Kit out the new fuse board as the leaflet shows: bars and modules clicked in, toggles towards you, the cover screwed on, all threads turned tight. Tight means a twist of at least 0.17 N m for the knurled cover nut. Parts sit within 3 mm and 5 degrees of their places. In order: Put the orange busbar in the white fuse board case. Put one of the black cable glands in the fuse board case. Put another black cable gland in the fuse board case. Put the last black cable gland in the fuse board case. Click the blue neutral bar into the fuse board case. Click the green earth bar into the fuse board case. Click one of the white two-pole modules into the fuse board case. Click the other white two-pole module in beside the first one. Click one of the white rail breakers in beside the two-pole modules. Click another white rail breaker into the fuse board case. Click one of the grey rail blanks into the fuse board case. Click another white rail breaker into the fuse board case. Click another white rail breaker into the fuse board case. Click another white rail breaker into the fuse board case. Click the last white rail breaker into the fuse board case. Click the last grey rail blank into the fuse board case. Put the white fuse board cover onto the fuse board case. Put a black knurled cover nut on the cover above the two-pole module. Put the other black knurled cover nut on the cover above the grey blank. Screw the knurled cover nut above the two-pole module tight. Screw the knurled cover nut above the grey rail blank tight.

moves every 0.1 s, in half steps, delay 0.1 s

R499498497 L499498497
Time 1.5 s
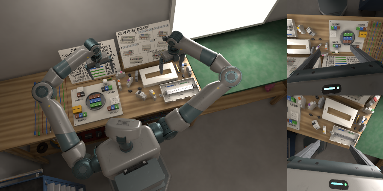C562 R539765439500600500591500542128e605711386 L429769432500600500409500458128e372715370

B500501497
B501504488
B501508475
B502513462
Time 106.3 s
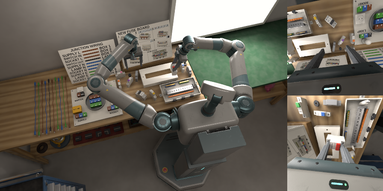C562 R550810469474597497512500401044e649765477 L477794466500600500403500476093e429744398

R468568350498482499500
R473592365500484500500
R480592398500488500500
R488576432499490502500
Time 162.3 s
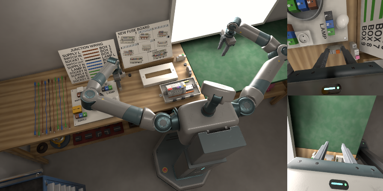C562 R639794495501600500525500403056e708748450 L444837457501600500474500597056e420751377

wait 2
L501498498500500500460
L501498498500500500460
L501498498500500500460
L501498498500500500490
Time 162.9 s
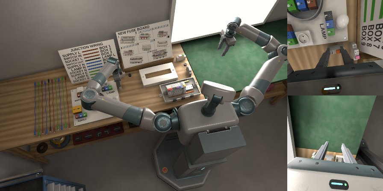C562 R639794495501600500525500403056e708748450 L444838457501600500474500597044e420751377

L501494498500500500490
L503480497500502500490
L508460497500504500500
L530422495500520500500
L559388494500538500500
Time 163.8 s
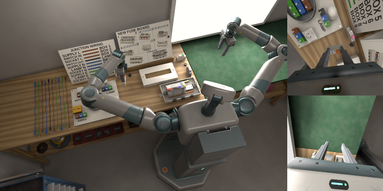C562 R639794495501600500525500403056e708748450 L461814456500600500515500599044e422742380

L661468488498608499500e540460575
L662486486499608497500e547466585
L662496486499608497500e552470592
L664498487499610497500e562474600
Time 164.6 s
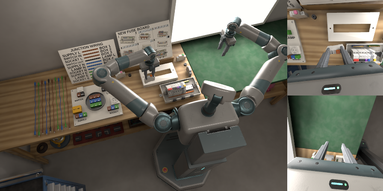C562 R639794496501600500525500403056e708748450 L511811453499600499597501524044e440731409

L662498486501608498500
L662498486501608498500
L662498486498608499500e622498606
L661498488498608499500e627500599
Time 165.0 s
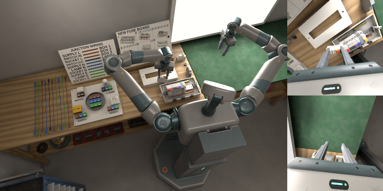C562 R639794496501600500525500403056e708748450 L536811452499600500594501467044e457730425

L661498488499608497500e637504593
L660500485499608497500e638510584
L656498486499606497500e637516575
L647502486499600497500e635520566
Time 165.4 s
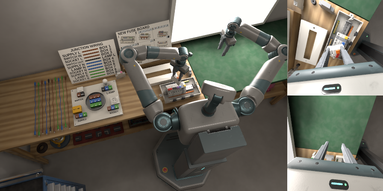C562 R639794496501600500525500403056e708748450 L561811450499600499560500420044e479730439

L618514489501580498500
L584532492501558498500
L548566494501534498500
L521592496
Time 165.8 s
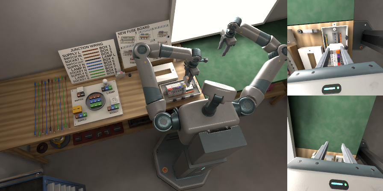C562 R640794495500600500525500403056e708748450 L577815449499600499527500404044e494734446

L506596496
L502578496
L499548497
hold
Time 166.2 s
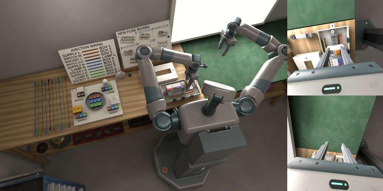C562 R639794496500600500525500403056e708748450 L578828449499600499525499403044e496743449

hold
hold
hold
hold
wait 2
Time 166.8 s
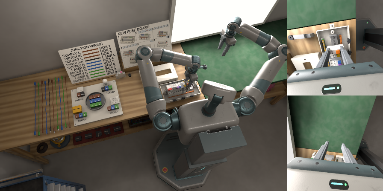C562 R639794496500600500525500403056e708748450 L578830449499600499525500403044e496744450

L497498497
hold
hold
L496498498
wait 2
L493502497
L489506495
L490510493500498500500
L492510494
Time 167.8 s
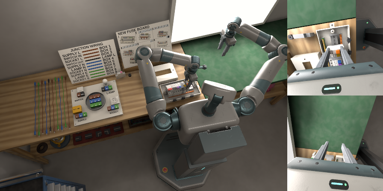C562 R639794496500600500525500403056e708748450 L577830449499600499525500403044e494745449

L495510496
L499512497
L499518497
L499526497
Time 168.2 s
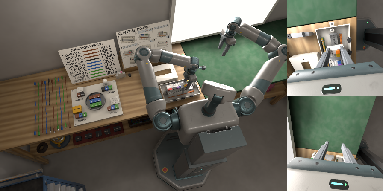C562 R639794495500600500525500403056e708748450 L577832448499600499525500403044e494746450

L498532499
L496536498
L496534498
L496530498500500500500
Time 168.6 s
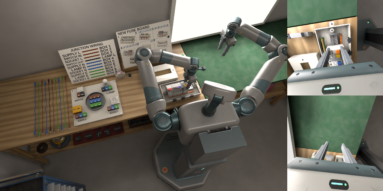C562 R639793495500600500525500403056e708748450 L577833448499600500525500403044e494747450

L496514498
L496498498e501494498
L496494498e501492498
Le501492498
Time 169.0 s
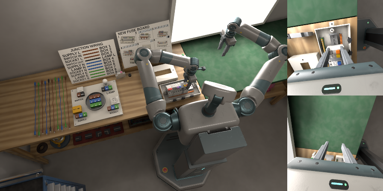C562 R639794496500600500525500403056e707748450 L577833448499600500525500403044e494746450

hold
hold
hold
hold
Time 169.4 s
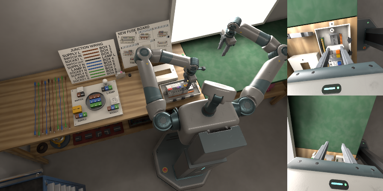C562 R639794496500600500525500403056e708748450 L577833448500600500525500403044e494746450

L498496499500500500512
L498498499
hold
L498494499
L499480497
L496464498
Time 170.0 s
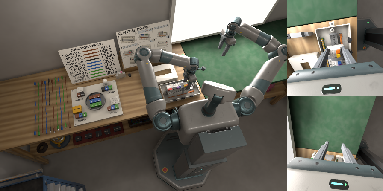C562 R639794496500600500525500403056e708748450 L576833448500600500525500403056e494745449

L482448501500494500500
L461444505500486500500
L424456516500472500500
L388474524500460500500
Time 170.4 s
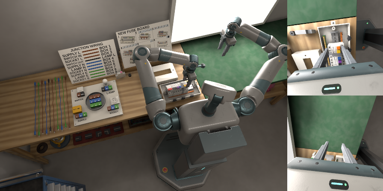C562 R639794495500600500525500403056e708748450 L572825450500600500531500405056e489741447

L360488532500452500500e374496444
L346496535500446500500e365500434
L341498537500444500500
L339498536499442502500
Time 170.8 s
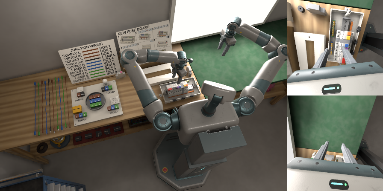C562 R639794496500600500525500403056e708748450 L550824455500600499555499417056e468740437

L337498537499442502500
L337498537501442503500
L337500537501442503500e398512413
L337500537502442501500e410512414
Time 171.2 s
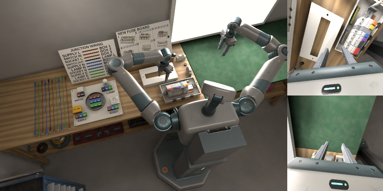C562 R639794496500600500525500403056e708748450 L525824461500600499578500438056e450743424

L337498537502442501500e418512416
L337498537500442500500e429518422
L337498537499442502500e439518429
L337500537499442502500e447518434
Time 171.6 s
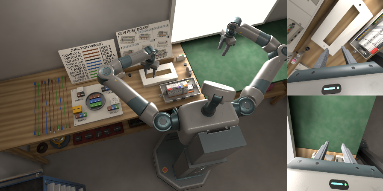C562 R639794495500600500525500403056e708748450 L500824468501600499594499465056e437745411

L338500538501442503500e457516443
L338498538501442503500e465514450
L338498538501442503500e470514457
L338498538502442501500e477514466
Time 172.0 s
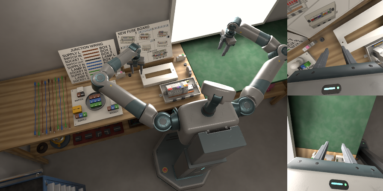C562 R639794495500600500525500403056e708748450 L475824474500600499600499496056e431747402

L341502537502442501500
L348508536502446501500
L375520529501456503500
L406530521501468503500
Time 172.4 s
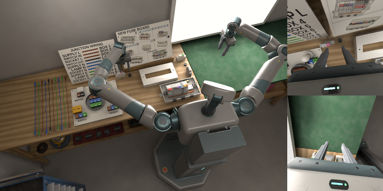C562 R639794495501600500525500403056e708748450 L451825480501600499597499525056e428750398

L445528512501480503500
hold
hold
hold
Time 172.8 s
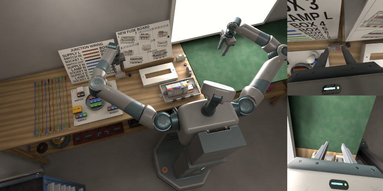C562 R639794495501600500525500403056e708748450 L444829481501600499594500534056e428752398

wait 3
L503498499
L504496500
hold
hold
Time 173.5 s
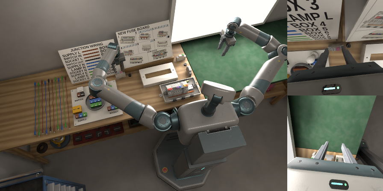C562 R639794495501600500525500403056e708748450 L444829482500600500594500534056e428752398

hold
L501498498
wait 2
L502516496
L503534497
L504550495
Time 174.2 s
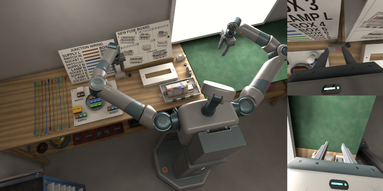C562 R639794495501600500525500403056e708748450 L444830482500600500594500534056e428753398

L503552497
L503538497
hold
hold
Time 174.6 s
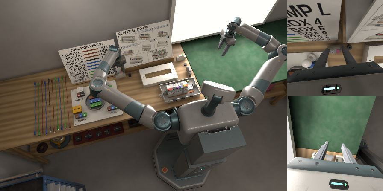C562 R639794496501600500525500403056e708748450 L445837481500600499594500534056e428756399

hold
hold
L501498498500500500460
L501498498500500500460
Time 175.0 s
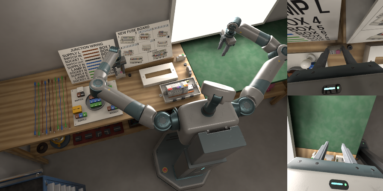C562 R639794495501600500525500403056e708748450 L445838481500600500594500534044e428756399

L501498498500500500460
L501498498500500500490
L501494498500500500490
L501480498500502500490
L508458497
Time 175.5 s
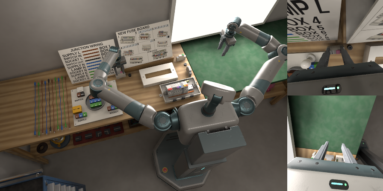C562 R639794495501600500525500403056e708748450 L445837481500600499594500533044e428756399

L532418492500510500500e506460500
L563384483500522500500e509444499
L602368474500536500500e514436504
L633374467500546500500e521438513
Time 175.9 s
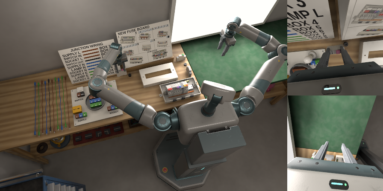C562 R639794495501600500525500403056e708748450 L452823480500600500597500525044e428749398

L651408462500552500500
L660444461498554499500
L662474460498556499500
L665490459498556499500
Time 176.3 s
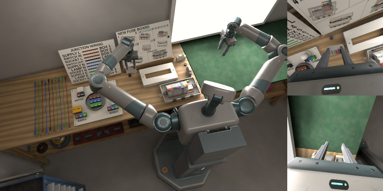C562 R639794495501600500525500403056e708748450 L476811475499600500600501497044e432742401

L665496459498556499500e546480561
L665498459498556499500e555478569
L665498459498558499500e562478574
L665498459499558497500e569480577
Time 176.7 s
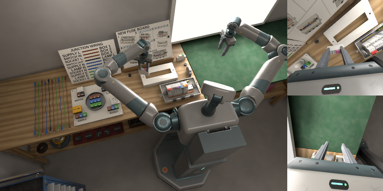C562 R639794495501600500525500403056e708748450 L501811469499600500594501467044e439738411

L665500459499556497500
L663500458499556497500
L662498460500556500500
L662498460500556500500e608482585
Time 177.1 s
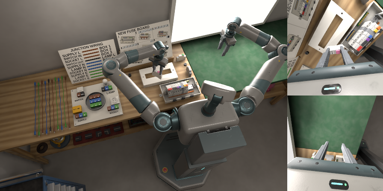C562 R639794496501600500525500403056e708748450 L526811463499600500580501440044e452735424

L662498460501556498500
L663498458499556497500
L663498458499556497500
L661498457498556499500
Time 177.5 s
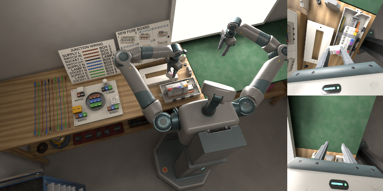C562 R639794495501600500525500403056e708748450 L552811457499600500559500419044e471733436

L661498459498556499500e642498564
L651500462501554498500e638502554
L624510468501544498500e619508542
L593528476501532498500e588520533
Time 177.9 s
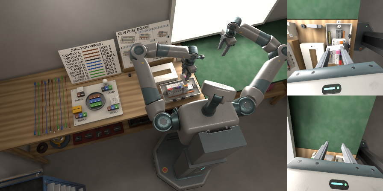C562 R640794496500600500525500403056e708748450 L576812452499600500533500406044e493732445

L555564484e556542528
L525592491501510498500e530560526
L507598494e515564521
L502580496e506554516
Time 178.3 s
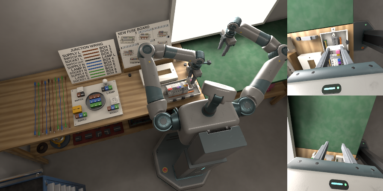C562 R639794496500600500525500403056e707748450 L583823450499600500525500403044e500739449

L499550497e505532509
L499526497500500500500e502520505
L499508497
hold
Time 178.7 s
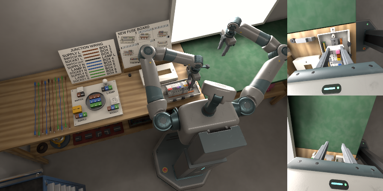C562 R639794495500600500525500403056e708748450 L583830450499600500525500403044e501743450

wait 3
L497498497
L494498498
hold
hold
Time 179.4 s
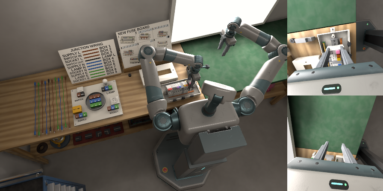C562 R639794496500600500525500403056e708748450 L582830450499600500525500403044e500743450

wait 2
L495500496
L492504494
L490506493
L493508495
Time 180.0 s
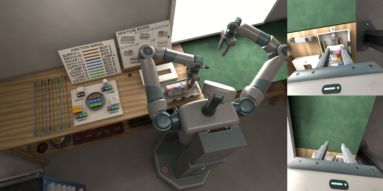C562 R639794496500600500525500403056e708748450 L582830450499600500525500403044e499744450

L495510496
L497514497
L499520497
L499526497
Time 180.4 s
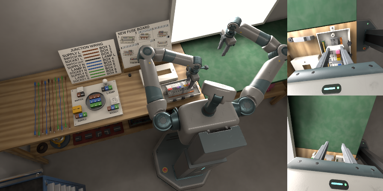C562 R639794496500600500525500403056e708748450 L581832449499600500525500403044e499745451

L499530497
L499534497
L499532497
L499530497
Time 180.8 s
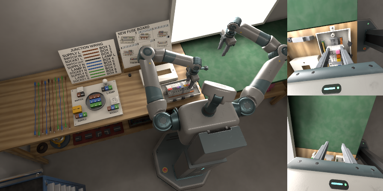C562 R639793495500600500525500403056e708748450 L581833449499600500525500403044e499746451

L499514497
L499498497
L497494497
hold
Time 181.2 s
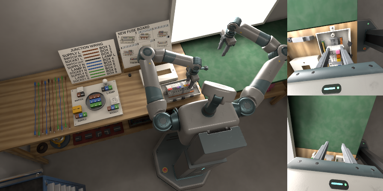C562 R639794496500600500525500403056e708748450 L581833449499600500525500403044e499746451

hold
hold
L499494497
hold
